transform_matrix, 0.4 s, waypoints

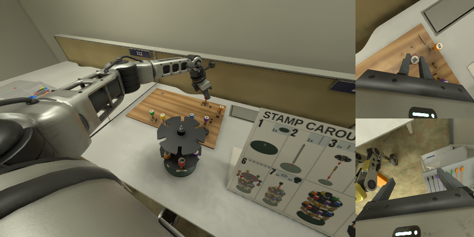R 57 -572 282, 0 0 -100, 0 -100 0, 110. L 661 194 114, 37 -31 -88, -65 -76 0, 22. Base. Head 31 45. Camera 110 42 481, 61 37 -70, 52 -85 0
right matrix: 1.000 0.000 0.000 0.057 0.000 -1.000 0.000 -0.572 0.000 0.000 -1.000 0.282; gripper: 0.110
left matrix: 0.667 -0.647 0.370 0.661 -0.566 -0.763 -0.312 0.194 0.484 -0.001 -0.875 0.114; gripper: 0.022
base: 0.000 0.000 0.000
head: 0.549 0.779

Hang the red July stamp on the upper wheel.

left matrix: 0.342 -0.922 0.181 0.518 -0.806 -0.387 -0.448 0.232 0.484 0.008 -0.875 0.163; gripper: 0.001
head: 0.547 0.779
